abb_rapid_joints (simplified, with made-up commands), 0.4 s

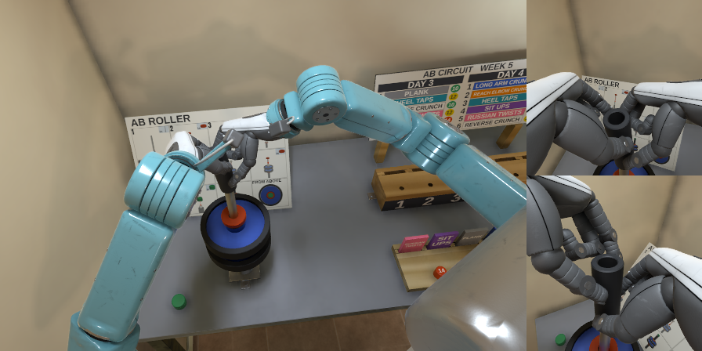R joints 93 11 -53 89 66 -78 67, 533 81 1180, -14 56 -82, 97 25 1, 13, tips 17 28 124, 15 67 125, 7 45 63. L joints 90 32 -40 109 65 -94 83, 530 89 1224, 9 -60 -79, -99 -14 -1, 11, tips 16 -31 124, 16 -70 125, 6 -45 63. Torso joints 285. Base. Camera 140 232 1683, 54 -32 -78, -56 -83 -5
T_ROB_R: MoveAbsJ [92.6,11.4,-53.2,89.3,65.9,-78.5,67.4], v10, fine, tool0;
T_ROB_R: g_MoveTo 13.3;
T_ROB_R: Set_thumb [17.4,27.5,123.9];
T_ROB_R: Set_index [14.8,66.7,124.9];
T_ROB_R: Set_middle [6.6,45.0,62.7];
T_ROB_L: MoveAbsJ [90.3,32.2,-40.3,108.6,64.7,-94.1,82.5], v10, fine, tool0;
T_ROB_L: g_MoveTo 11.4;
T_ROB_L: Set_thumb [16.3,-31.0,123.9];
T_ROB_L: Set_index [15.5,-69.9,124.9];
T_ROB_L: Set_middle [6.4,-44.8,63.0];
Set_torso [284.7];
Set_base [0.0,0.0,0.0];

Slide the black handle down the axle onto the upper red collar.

T_ROB_R: MoveAbsJ [86.2,13.4,-55.6,93.2,61.7,-75.0,67.8], v150, fine, tool0;
T_ROB_R: g_MoveTo 0.0;
T_ROB_R: Set_thumb [18.5,60.2,111.0];
T_ROB_R: Set_index [21.4,33.0,110.3];
T_ROB_L: MoveAbsJ [82.7,34.7,-41.6,113.5,60.9,-90.0,83.1], v150, fine, tool0;
T_ROB_L: g_MoveTo 0.0;
T_ROB_L: Set_thumb [19.0,-63.9,108.9];
T_ROB_L: Set_index [20.3,-36.3,111.8];
T_ROB_L: Set_middle [6.4,-45.0,62.7];
Set_base [0.0,-0.1,0.0];
